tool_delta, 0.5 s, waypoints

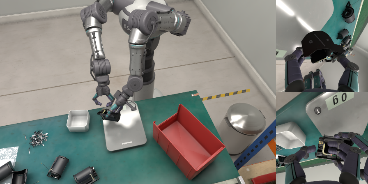R -142 750 515, 0 91 -42, 99 -6 -13, 20, tips 0 -16 84, 8 15 85, -8 15 85. L -109 755 477, -58 71 -40, -36 -66 -65, 51, tips 0 32 96, 8 -31 97, -8 -30 97. Camera 1613, 0 79 62, 100 0 0

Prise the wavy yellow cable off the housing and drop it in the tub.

R497501521502492498499t500500500i500500500m500500500 L500500500500500500485t500476495i500523496m500522496
